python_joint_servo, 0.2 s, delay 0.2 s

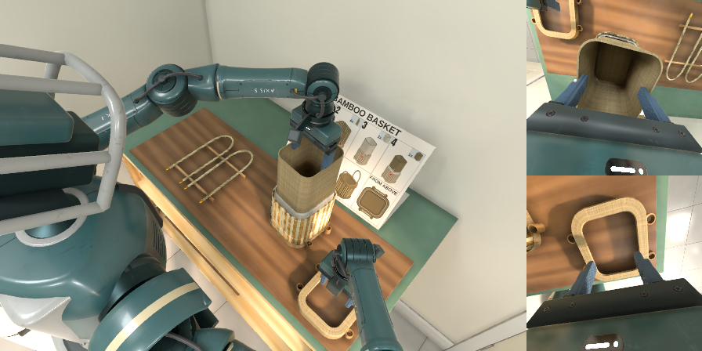R joints 89 69 -107 112 -96 74 44, 400 -324 94, -1 1 -100, 0 -100 -1, 68. L joints 111 -16 -103 37 -64 95 47, 523 -98 319, 1 1 -100, 9 100 2, 89. Torso joints 419. Base. Camera 75 -399 901, 43 45 -78, 72 -70 0
right.servo_j([1.561, 1.196, -1.866, 1.947, -1.679, 1.291, 0.763])
right.gripper.move(0.068)
left.servo_j([1.929, -0.287, -1.800, 0.642, -1.117, 1.663, 0.821])
left.gripper.move(0.089)
torso.move(0.419)
base.move(0.000, 0.000, 0.000)

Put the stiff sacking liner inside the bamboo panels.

right.servo_j([1.560, 1.195, -1.867, 1.945, -1.680, 1.290, 0.763])
left.servo_j([1.822, -0.243, -1.890, 0.787, -1.143, 1.493, 0.887])
left.gripper.move(0.094)
